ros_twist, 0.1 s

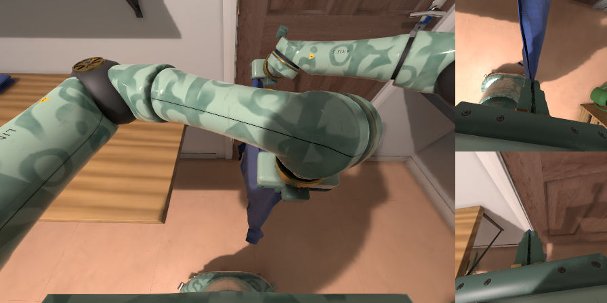R 769 -116 893, 77 12 -63, 13 -99 -3, 2. L 351 -114 884, 16 -11 -98, -11 -99 9, 3. Base. Head 0 54. Camera 210 0 1209, 58 0 -81, 0 -100 0

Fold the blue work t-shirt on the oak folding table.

right_twist: {linear: {x: 0.055, y: 0.002, z: -0.112}, angular: {x: 0.04, y: -0.11, z: -0.08}}
right_gripper: {position: 0.000}
left_twist: {linear: {x: -0.042, y: 0.006, z: -0.121}, angular: {x: 0.01, y: 0.00, z: 0.09}}
left_gripper: {position: 0.002}
cmd_vel: {linear: {x: 0.000, y: 0.000}, angular: {z: 0.00}}
head: {pan: 0.00, tilt: 0.00}
